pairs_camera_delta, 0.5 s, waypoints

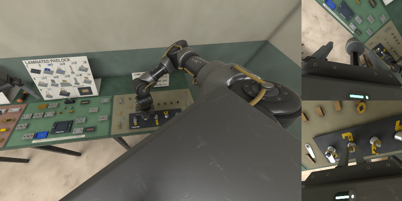R -35 110 753, 0 54 84, 99 -9 6, 20. L -477 10 394, 0 54 84, 81 -49 31, 110. Head -36 58. Camera 745, 0 -53 -85

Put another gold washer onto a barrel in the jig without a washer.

R: position x=+0 y=+1 z=+2 rotation rx=+0.3 ry=+0.4 rz=+0.4 grip=+15 | L: position x=+0 y=-1 z=+0 | head pan=+0.1 tilt=+0.0
